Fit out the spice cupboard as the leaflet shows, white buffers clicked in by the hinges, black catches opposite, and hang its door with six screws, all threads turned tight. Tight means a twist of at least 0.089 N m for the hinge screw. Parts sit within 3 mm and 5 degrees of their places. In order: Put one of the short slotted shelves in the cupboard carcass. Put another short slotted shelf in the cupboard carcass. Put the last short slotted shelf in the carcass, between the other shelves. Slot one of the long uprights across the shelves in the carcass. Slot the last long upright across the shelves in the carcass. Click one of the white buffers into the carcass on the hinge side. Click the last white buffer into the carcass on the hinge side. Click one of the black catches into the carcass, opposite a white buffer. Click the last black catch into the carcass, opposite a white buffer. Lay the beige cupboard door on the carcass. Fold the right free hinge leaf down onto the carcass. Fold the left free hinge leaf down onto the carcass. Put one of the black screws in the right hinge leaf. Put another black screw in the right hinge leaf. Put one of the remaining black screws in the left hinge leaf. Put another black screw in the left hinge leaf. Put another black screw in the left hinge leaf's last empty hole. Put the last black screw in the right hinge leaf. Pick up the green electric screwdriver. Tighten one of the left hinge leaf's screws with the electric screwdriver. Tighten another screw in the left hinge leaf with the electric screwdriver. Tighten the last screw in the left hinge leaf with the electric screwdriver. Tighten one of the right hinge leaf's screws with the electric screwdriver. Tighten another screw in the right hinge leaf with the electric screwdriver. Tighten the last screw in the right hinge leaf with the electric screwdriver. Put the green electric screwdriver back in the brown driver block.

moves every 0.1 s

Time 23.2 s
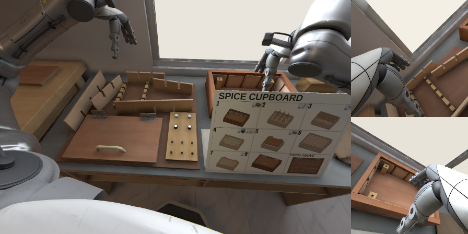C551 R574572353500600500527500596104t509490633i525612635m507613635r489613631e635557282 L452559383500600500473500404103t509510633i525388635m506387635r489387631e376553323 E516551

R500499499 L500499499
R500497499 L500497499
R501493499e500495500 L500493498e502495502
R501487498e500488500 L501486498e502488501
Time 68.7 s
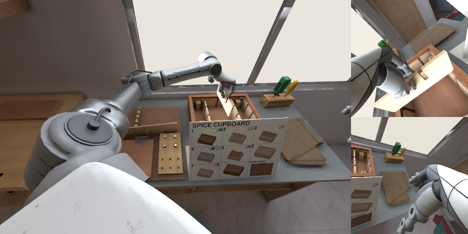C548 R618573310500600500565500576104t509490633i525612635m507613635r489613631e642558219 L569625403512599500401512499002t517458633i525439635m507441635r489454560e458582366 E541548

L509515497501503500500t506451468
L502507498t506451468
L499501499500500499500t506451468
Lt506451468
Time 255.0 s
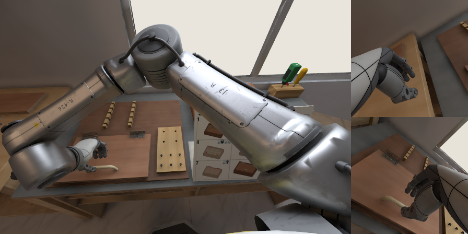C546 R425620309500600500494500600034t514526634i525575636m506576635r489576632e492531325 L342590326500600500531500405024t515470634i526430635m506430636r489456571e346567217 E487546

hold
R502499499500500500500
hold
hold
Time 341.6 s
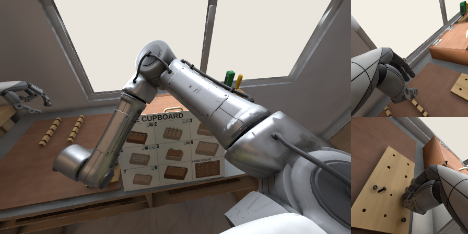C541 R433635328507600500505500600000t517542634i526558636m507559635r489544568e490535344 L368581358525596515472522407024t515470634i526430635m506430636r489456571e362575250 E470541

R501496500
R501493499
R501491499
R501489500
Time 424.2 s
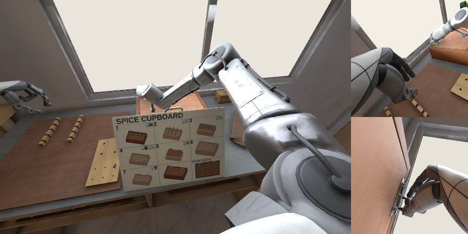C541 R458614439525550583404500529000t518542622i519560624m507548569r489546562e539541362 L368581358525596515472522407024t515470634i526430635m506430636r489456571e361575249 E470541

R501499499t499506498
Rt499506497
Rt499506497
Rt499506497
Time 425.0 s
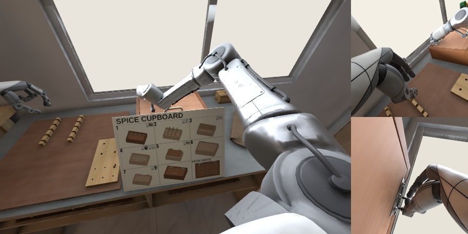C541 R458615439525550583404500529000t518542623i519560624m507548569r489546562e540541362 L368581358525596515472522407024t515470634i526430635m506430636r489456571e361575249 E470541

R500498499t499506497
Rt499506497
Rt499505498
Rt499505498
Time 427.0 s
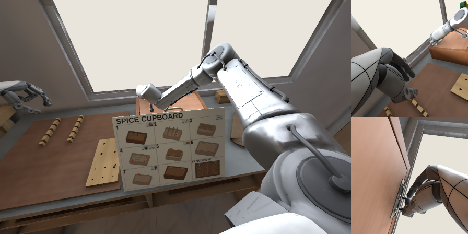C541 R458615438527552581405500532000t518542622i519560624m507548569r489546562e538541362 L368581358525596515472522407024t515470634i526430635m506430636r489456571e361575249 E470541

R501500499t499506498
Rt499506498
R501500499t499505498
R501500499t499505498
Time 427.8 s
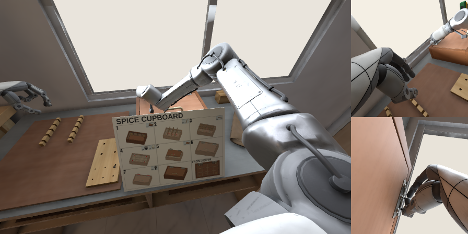C541 R458616438527551581405500532000t518542622i519560624m507548569r489546562e538541362 L368581358525596515472522407024t515470634i526430635m506430636r489456571e361575249 E470541

Rt499506498
Rt499506498
Rt499505498
Rt499505498
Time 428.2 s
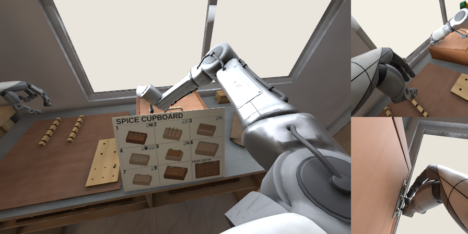C541 R458616438527552581405500532000t518542622i519560624m507548569r489546562e538541362 L368581358525596515472522407024t515470634i526430635m506430636r489456571e361575249 E470541

Rt499505498
Rt499506498
R501500499t499506498
Rt499505498
R501500498t499505498
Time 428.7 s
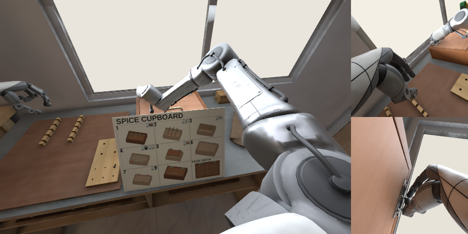C541 R458616438527552581405500532000t518542623i519560624m507548569r489546562e538541362 L368581358525596515472522407024t515470634i526430635m506430636r489456571e361575249 E470541

R501499497t499505498
R501499497t499505498
Rt499505498
Rt499505498i501495498
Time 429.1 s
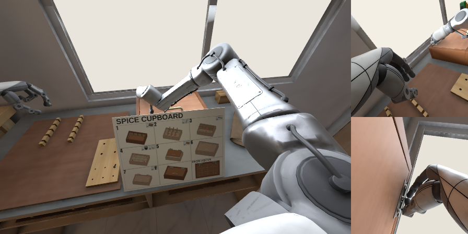C541 R458616438527552581405500532000t518542623i519560624m507548569r489546562e538541362 L368581358525596515472522407024t515470634i526430635m506430636r489456571e361575249 E470541

Rt499505498
Rt499505498
Rt499505498
Rt498505498
Rt498505498
Rt498505498
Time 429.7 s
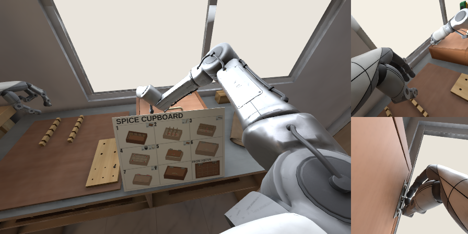C541 R458616438527552581405500532000t518542623i520560624m507548569r489546562e538541362 L368581358525596515472522407024t515470634i526430635m506430636r489456571e361575249 E470541

Rt498505498
R501498499t498505498
R501496499t498505498
R501495499t499507497
R501495499t499507497
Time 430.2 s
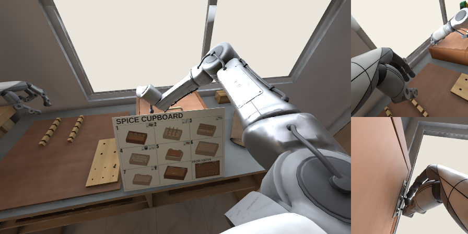C541 R458616437527552581405500532000t518541623i520559624m507548569r489546562e538540362 L368581358525596515472522407024t515470634i526430635m506430636r489456571e361575249 E470541

Rt499507497
Rt499506497
Rt499505498
Rt499503499i500498499m500500502r500500501
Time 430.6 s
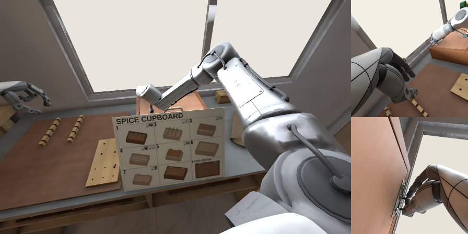C541 R458615437527552581405500532000t518542622i520559624m507548569r489546562e538540362 L368581358525596515472522407024t515470634i526430635m506430636r489456571e361575249 E470541

Rt499503499m500500503r500499502
Rt499503499
R499494496499498500500t499502499i500499499m500500501r500500501
R496487491498493500500t500499500i501500500m500500498r500501499
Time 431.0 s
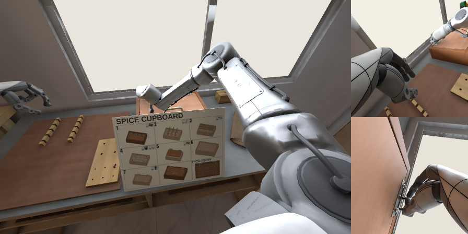C541 R458615437527552581405500531000t518543622i520558624m507548572r489545564e539539362 L368581358525596515472522407024t515470634i526430635m506430636r489456571e361575249 E470541

R493482484497488499500i500502500m500500499
R491484478497484499500t499495500i499505500m500500502r500499503
R489487476496482499500t499492500i498508500m500500506r500499505
R488491476496481499500m499500507r500499506
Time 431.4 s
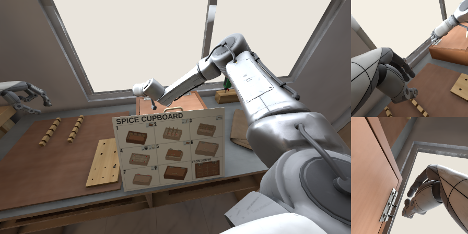C541 R453609429511555583401502511001t518538622i519563623m507547573r489544566e545534362 L368581358525596515472522407024t515470634i526430635m506430636r489456571e361575249 E470541

R487492476496481500500i499504500m499500505r500499505
R488493476495481500500m500499504
R488493475495480499500m500500502
R488493476495480499500m500500502
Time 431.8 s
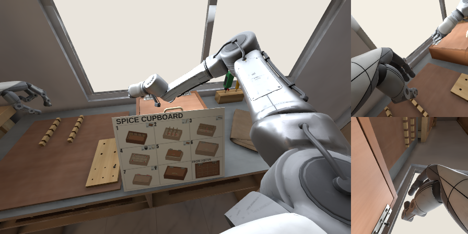C541 R447606419489560579401503484007t517534622i518567624m507547579r489543571e551533361 L368581358525596515472522407024t515470634i526430635m506430636r489456571e361575249 E470541

R489494476495481498500
R489495477495481498500
R488495476496481497500
R489497476495481496500
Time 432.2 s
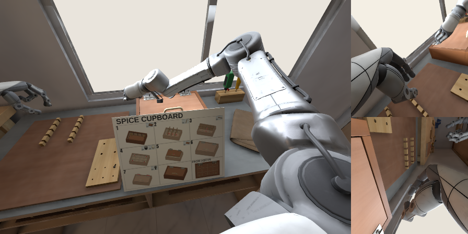C541 R441604410471565570409505458007t517534622i518567624m507547580r489543571e553533361 L368581358525596515472522407024t515470634i526430635m506430636r489456571e361575249 E470541

R489497476495481496500
R490497477495481495500
R491499477496482494500
R491499477496482493500e481498500
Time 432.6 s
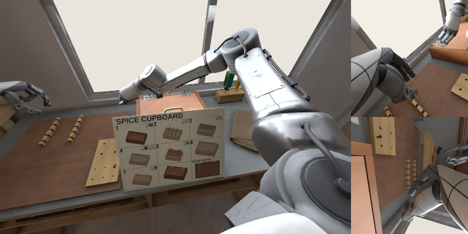C541 R436604400459572556424507435007t517534622i518567624m507547580r489543571e550531361 L368581358525596515472522407024t515470634i526430635m506430636r489456571e361575249 E470541

R491501477496482492500
R492502477496483491500
R493502478496483491500
R493502478496483491500
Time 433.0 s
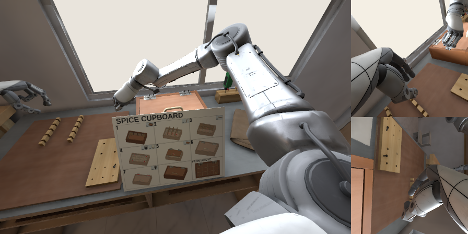C541 R433604390456579542444511418007t517534622i518567624m507547580r489543571e541528360 L368580358525596515472522407024t515470634i526430635m506430636r489456571e361575249 E470541

R494504478497484490500
R494505478497484489500
R494506478497484488500
R494506479498485488500
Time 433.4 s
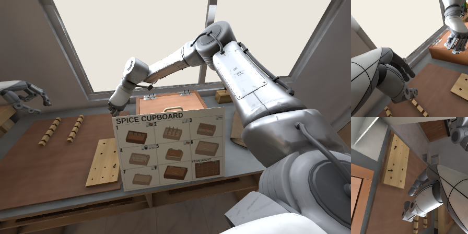C541 R430607381460587528467514407007t517534622i518567624m507547580r489543571e529527359 L368580358525596515472522407024t515470634i526430635m506430636r489456571e361575249 E470541

R495507479498485488500
R495507479498485488500
R495506479498485488500
R495506478498485488500
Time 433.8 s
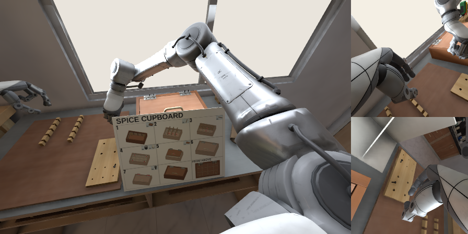C541 R428610372470594518490515402007t517534622i518567624m507547580r489543571e515527355 L368580358525596515472522407024t515470634i526430635m506430636r489456571e362575249 E470541

R495508478498484489500
R495509478498484489500
R496511479498485488500e463525486
R497513479499485488500
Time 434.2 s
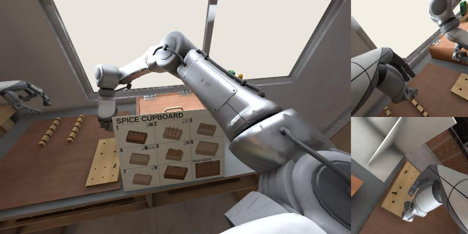C541 R426614363483598509515512402007t517534622i518567624m507547580r489543571e501533350 L368581358525596515472522407024t515470634i526430635m506430636r489456571e362575249 E470541

R498518480499485489500
R499521481499487490500e468536484
R501524485499490492500e475537486
R503524491499493494500
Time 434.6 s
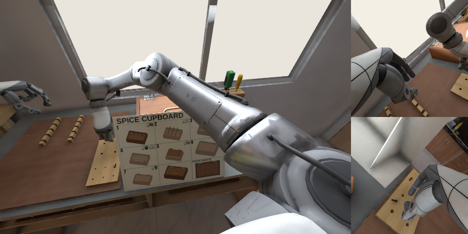C541 R426624356495600505534507406007t517534622i518567624m507547580r489543571e490544345 L368581358525596515472522407024t515470634i526430635m506430636r489456571e362575249 E470541

R505522495
R506521497500499499500
R505515499
hold
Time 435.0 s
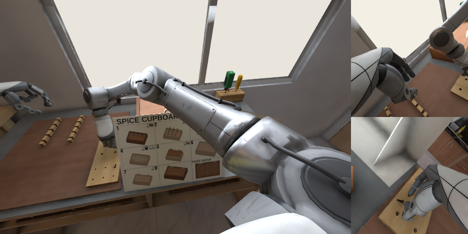C541 R427633354498600505538505408007t517534622i518567624m507547580r489543571e488551343 L369581358525596515472522407024t515470634i526430635m506430636r489456571e362575249 E470541

hold
hold
hold
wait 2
R503499499
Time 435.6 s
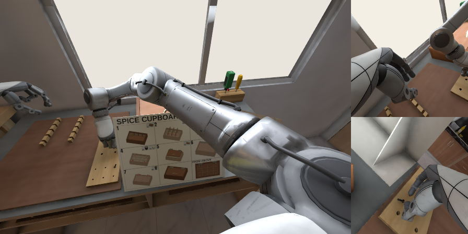C541 R427633355498600505538505408007t517534622i518567624m507547580r489543571e488551343 L368581358525596515472522407024t515470634i526430635m506430636r489456571e362575249 E470541

R504499499
hold
hold
hold
R502504500
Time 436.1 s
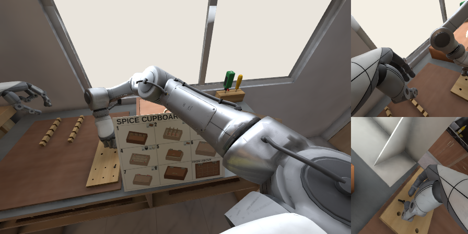C541 R427633355498600505538505407007t517534622i518567624m507547580r489543571e488551344 L368581358525596515472522407024t515470634i526430635m506430636r489456571e362575249 E470541

R503508500
R503510500
R502508500
R502506499
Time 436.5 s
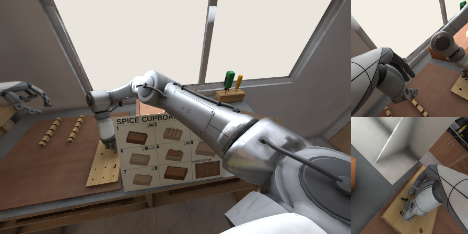C541 R428637355498600505538505408007t517534622i518567624m507547580r489543571e487555343 L368581358525596515472522407024t515470634i526430635m506430636r489456571e362575249 E470541

R502504499e499513497
Re498513498
hold
R502499499
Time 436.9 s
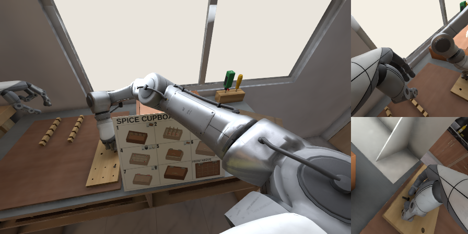C541 R428638355498600505538505408007t517534622i518567624m507547580r489543571e488556343 L368581358525596515472522407024t515470634i526430635m506430636r489456571e362575249 E470541

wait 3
Rt500504500i500497500
Rt501505500i501495500
Rt501505500
Rt501505500i501495500
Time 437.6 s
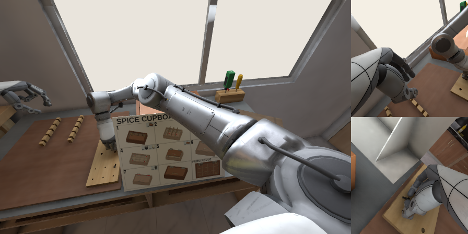C541 R428638355498600505538505408001t518538622i519564624m507547580r489543571e488556343 L368581358525596515472522407024t515470634i526430635m506430636r489456571e362575249 E470541

Rt501505500i500495500
Rt501505500i500495500
Rt500501500i500499500
Rt500503499i501497498m500500499r500500499
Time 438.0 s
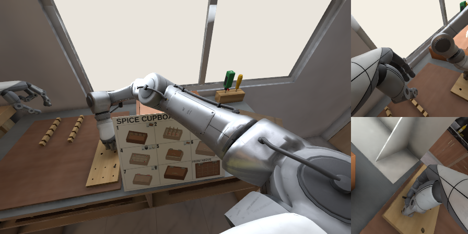C541 R428638355498600505538505408000t518542623i519561625m507547580r489543571e488556343 L368581358525596515472522407024t515470634i526430635m506430636r489456571e362575249 E470541

Rt500505498i501495497m500500496r500500497
Rt500505498
Rt500506498i500495498m500500496r500500497
Rm500500497r500500497
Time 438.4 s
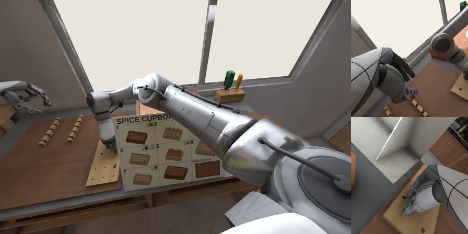C541 R428638355498600505538505408000t518542623i519560624m507547576r489544568e488556343 L368581358525596515472522407024t515470634i526430635m506430636r489456571e362575249 E470541

Ri501495498m500500497r500500497
Rt500506498m500500497r500500497
hold
Rm500500497r500501498
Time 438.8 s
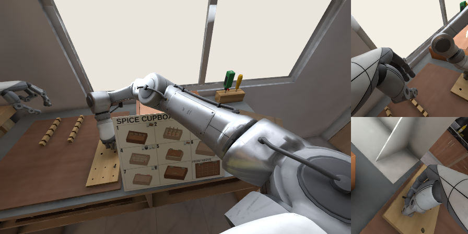C541 R428638355498600505538505408000t518542623i519560624m507547572r489544564e488556343 L368581358525596515472522407024t515470634i526430635m506430636r489456571e362575249 E470541

hold
hold
R502499499t500506498m500501499r500501499
R502498499
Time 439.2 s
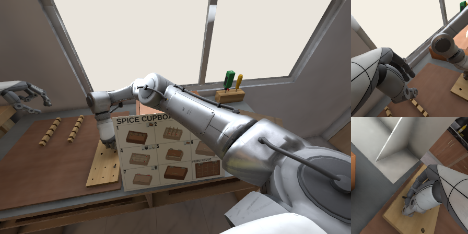C541 R428638355498600505538505408000t518542623i519560624m507547570r489545563e488556343 L368581358525596515472522407024t515470634i526430635m506430636r489456571e362575249 E470541

R502497499
R502497499
R502496499
R503495499
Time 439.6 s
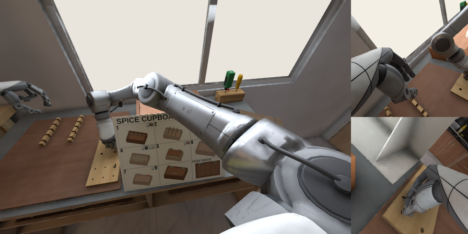C541 R427637355498600505538505408000t518542623i519560624m507548570r489545562e488556343 L368581358525596515472522407024t515470634i526430635m506430636r489456571e362575249 E470541

R503495499
hold
hold
hold
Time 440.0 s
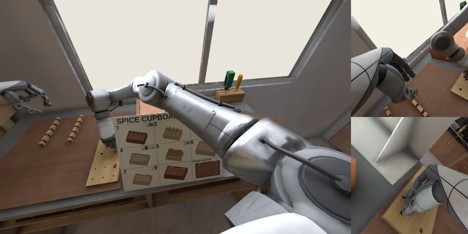C541 R428636355498600505538505407000t518542623i519560624m507548570r489545562e488555344 L368581358525596515472522407024t515470634i526430635m506430636r489456571e362575249 E470541

R500486499
R498472499501501501500
R498462504501505504500t500505497i500496498
R500461509501508507500t500505497
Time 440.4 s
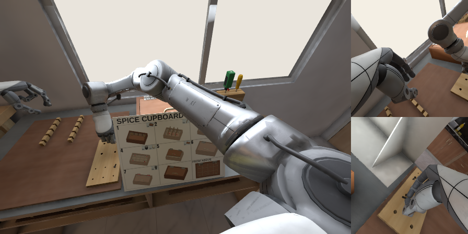C541 R426625356495600506533508406000t518542623i519560624m507548570r489545562e490548345 L369581358525596515472523407024t515470634i526430635m506430636r489456571e362575250 E470541

R503466516501511511500t500505497m500500501
R504474519501513513500t500505498r500500501
R506481520501515514500t500505498
R506485520502515514500t500506498i501495498
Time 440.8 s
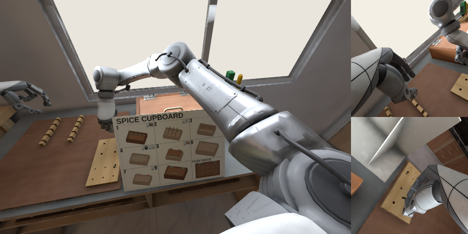C541 R426615364479597511513514402000t518542622i519560624m507548570r489545563e504538352 L368581358525596515472522407024t515470634i526430635m506430636r489456571e362575249 E470541

R507488520502514514500t500506498r500500499
R507490519502514514500t500506498m500500499
R507491520501515514500t500506498
R507491520501515514500
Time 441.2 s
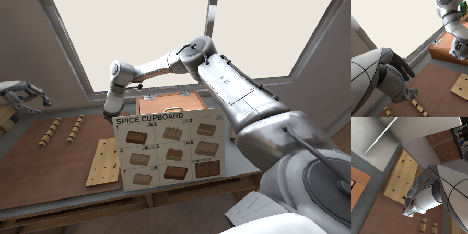C541 R428611373464591519489517402000t518542623i519560624m507548570r489545562e520535358 L368581358525596515472522407024t515470634i526430635m506430636r489456571e362575249 E470541

R506491520502514514500
R506491519502514514500
R506492519502514514500
R506492519502514514500
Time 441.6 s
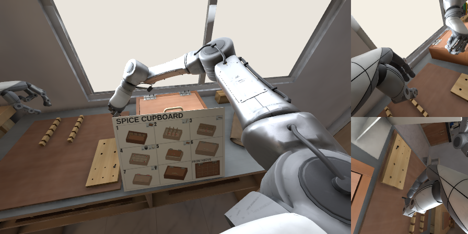C541 R429607382452582531466515407000t518542623i519560624m507548570r489545562e534537361 L368581358525596515472522407024t515470634i526430635m506430636r489456571e361575249 E470541

R506493519502515513500t500506497
R507494520503516512500
R507494520503516511500
R507495520503516511500t500506498
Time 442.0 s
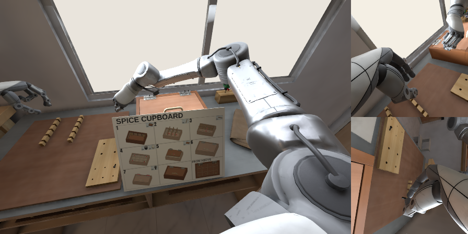C541 R431604391448573545444511418000t518543622i519561624m507548570r489545562e546540362 L368581358525596515472522407024t515470634i526430635m506430636r489456571e361575249 E470541

R508496520503517510500t500506498
R508497520504517509500t500505498
R508498520504518508500t500505497
R508499520503518508500t500505497
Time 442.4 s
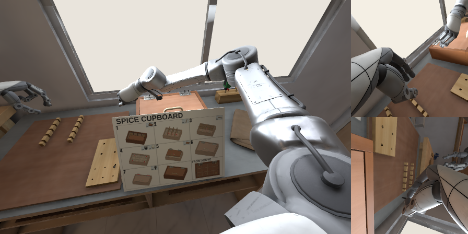C541 R434603401453564561424506435000t518542622i519561624m507548570r489545562e553542362 L368581358525596515472522407024t515470634i526430635m506430636r489456571e361575249 E470541

R509499521503518507500t500506498
R510501521504519505500t500505498
R509501521504519504500t500505498
R509502520503519503500t500505498
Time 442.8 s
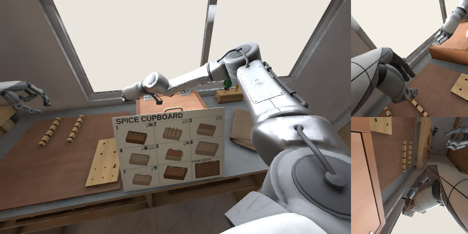C541 R439604411467558574410502457000t518543622i519561624m507548570r489545562e555540362 L368581358525596515472522407024t515470634i526430635m506430636r489456571e361575249 E470541

R509503520503520502500t500505498
R509503520503520501500t500505498e480484499
R510503520502520501500t500505498
R511505520502520500500t500505498
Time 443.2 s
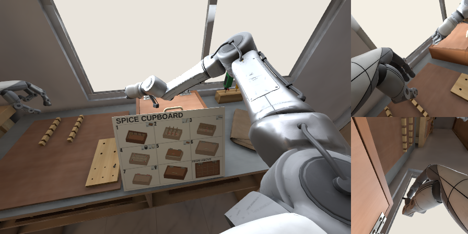C541 R443605420488556582401501484000t518543622i519561624m507548570r489545562e549534361 L368580358525596515472522407024t515470634i526430635m506430636r489456571e361575249 E470541

R511504521503520500500t500505498
R510505521503520500500t499505498
R510506522502520500500t499505498
R509507522502520500500t499505498i501494497e477510500
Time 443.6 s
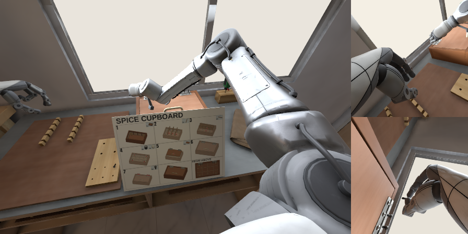C541 R449608430511553584401501513000t518543622i519561624m507548570r489545562e540531361 L368580358525596515472522407024t515470634i526430635m506430636r489456571e361575249 E470541

R509509520502518500500t499505498
R508511517502516500500t499505498
R506512513501511500500t499505498
R503511507501505500500t499505498
